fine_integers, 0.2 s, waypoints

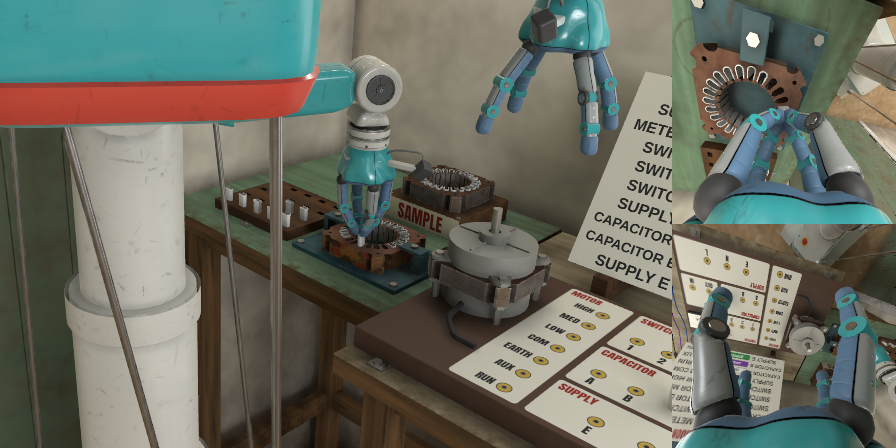R 418 -6 322, 0 0 -100, 0 100 0, 126, tips 0 -73 123, 72 0 123, 0 72 123, -72 0 123. L 343 320 69, 1 0 -100, 0 -100 0, 2, tips 0 8 124, 6 0 124, 0 -8 124, -6 0 124. Base. Camera -24 -689 534, 28 87 -40, 96 -28 6
41830,-636,32244,-36,-31401,-9,12610,0,-7257,12321,7237,0,12328,0,7240,12327,-7237,0,12328,34307,31959,6899,-31411,32,-106,194,0,772,12445,601,0,12430,0,-762,12448,-583,0,12434,0,0,0

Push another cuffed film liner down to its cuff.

41899,-603,32196,-38,-31391,-2,12610,0,-7253,12323,7235,0,12329,0,7235,12329,-7235,0,12329,34126,31941,5681,-31411,32,-99,0,0,132,12159,-335,0,11992,0,154,12022,306,0,12006,14,3,0
